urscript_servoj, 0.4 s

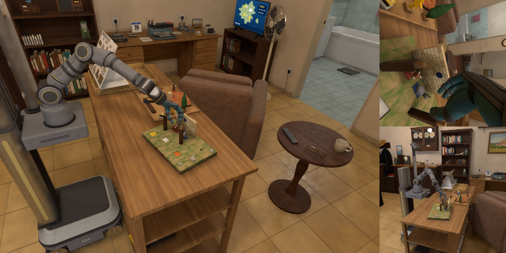R joints 2 44 -43 83 -110 -28 79, 572 -317 126, 6 -53 -84, 98 18 -5, 29, tips 12 19 105, 18 60 106, 3 60 105. Torso joints 508. Base. Camera 191 -1170 752, 39 72 -58, 89 -45 4
servoj([0.0370, 0.7660, -0.7507, 1.4536, -1.9224, -0.4826, 1.3763])
rq_move(163)
set_thumb([0.012, 0.019, 0.105])
set_index([0.018, 0.060, 0.106])
set_middle([0.003, 0.060, 0.105])
set_torso([0.508])
set_base([0.000, 0.000, 0.0000])

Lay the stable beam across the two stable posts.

servoj([-0.3408, 0.5861, -0.9461, 1.6549, -2.0947, -0.5195, 1.7526])
rq_move(162)
set_thumb([0.013, 0.018, 0.105])
set_index([0.018, 0.061, 0.106])
